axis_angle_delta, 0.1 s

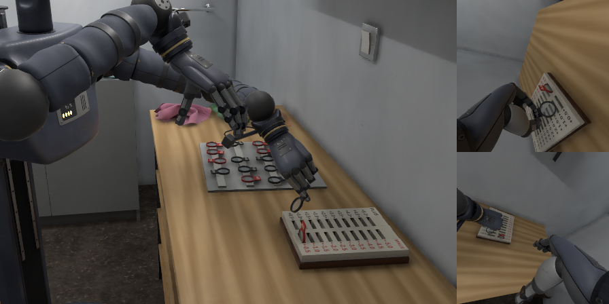R 495 -120 314, 0 0 -100, 100 0 0, 96, tips 15 -12 123, 21 106 124, 4 106 125, -13 107 122, -28 104 102. L 658 62 107, 50 20 -84, -40 92 -2, 9, tips 15 -29 124, 15 -62 126, 7 -45 65, -10 -43 58, -22 -41 53. Base. Camera 772 -940 627, -26 88 -39, 96 29 3

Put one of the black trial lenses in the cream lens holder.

right position: 0.0 0.1 0.0
left position: 1.2 -0.9 -0.5; rotation: 0.32 -0.95 -0.01 2.9; gripper: 0.0; thumb: 0.0 -0.7 -0.2; index: 0.1 0.7 -0.2; middle: 0.0 0.0 0.0; ring: 0.0 0.0 0.0; little: 0.1 0.0 0.0
base: 0.0 0.0 0.0
